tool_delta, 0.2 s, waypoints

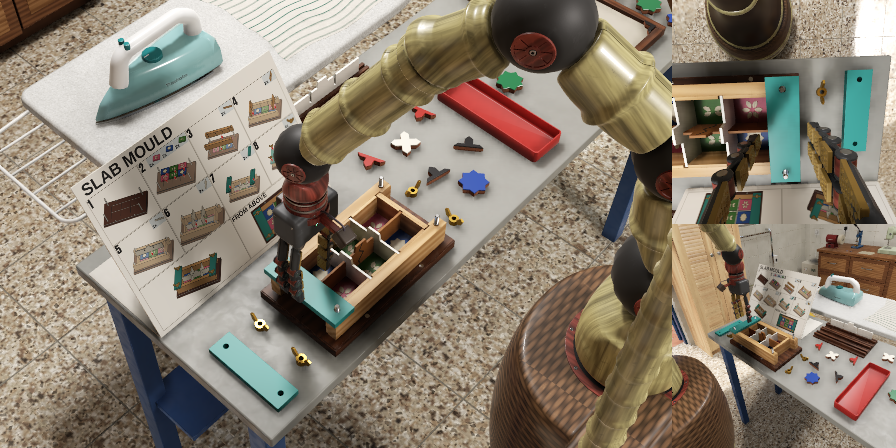R -46 1243 889, 0 100 0, -68 0 -74, 60. Base. Camera 2207, 0 78 62, 100 0 0

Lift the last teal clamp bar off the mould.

R501499517 B500500500
